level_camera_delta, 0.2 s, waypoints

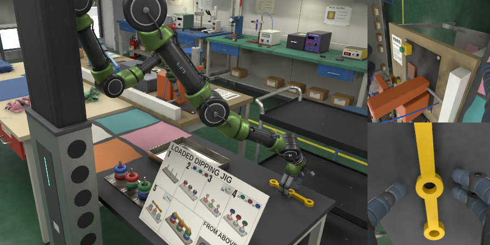R 448 795 1132, 0 100 0, -79 0 -62, 56, tips 0 -37 145, 12 36 146, -12 36 147. L 23 536 1688, 55 67 51, -49 74 -46, 126, tips 0 75 145, 12 -74 147, -12 -74 147. Base. Camera 814, 1 41 91, 100 -2 0

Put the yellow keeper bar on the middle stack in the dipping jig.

R500499500500500500501t500500500i500500500m500501500 L500500500500500500500 B500500500
